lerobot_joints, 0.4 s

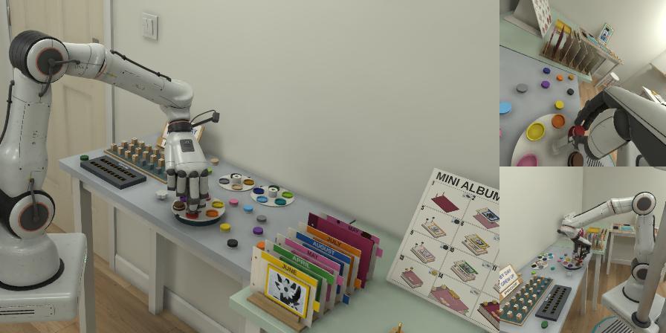R joints -35 4 113 -63 98 95, 472 130 865, 0 0 -100, 18 -98 0, 19, tips 21 45 177, 34 85 179, 9 87 178, -14 61 80, -31 60 72. Torso joints 341. Base. Camera 333 -1245 1595, 19 90 -40, 98 -17 8
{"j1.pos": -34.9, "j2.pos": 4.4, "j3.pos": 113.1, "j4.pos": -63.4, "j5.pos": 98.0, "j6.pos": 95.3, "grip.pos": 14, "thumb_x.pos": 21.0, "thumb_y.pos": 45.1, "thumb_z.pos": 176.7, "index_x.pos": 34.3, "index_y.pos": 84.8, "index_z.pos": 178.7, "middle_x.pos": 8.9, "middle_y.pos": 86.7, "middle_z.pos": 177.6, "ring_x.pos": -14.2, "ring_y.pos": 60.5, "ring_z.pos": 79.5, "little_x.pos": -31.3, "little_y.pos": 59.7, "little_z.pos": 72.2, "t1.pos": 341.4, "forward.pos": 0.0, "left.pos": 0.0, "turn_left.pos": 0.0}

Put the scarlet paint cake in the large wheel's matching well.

{"j1.pos": -34.8, "j2.pos": 5.2, "j3.pos": 113.9, "j4.pos": -62.8, "j5.pos": 96.2, "j6.pos": 96.9, "grip.pos": 4, "thumb_x.pos": 24.0, "thumb_y.pos": 54.1, "thumb_z.pos": 174.7, "index_x.pos": 32.7, "index_y.pos": 78.9, "index_z.pos": 177.0, "middle_x.pos": 8.8, "middle_y.pos": 83.9, "middle_z.pos": 176.4, "ring_x.pos": -14.4, "ring_y.pos": 60.8, "ring_z.pos": 79.0, "little_x.pos": -30.3, "little_y.pos": 59.0, "little_z.pos": 72.1, "t1.pos": 341.4, "forward.pos": 0.0, "left.pos": 0.0, "turn_left.pos": 0.0}
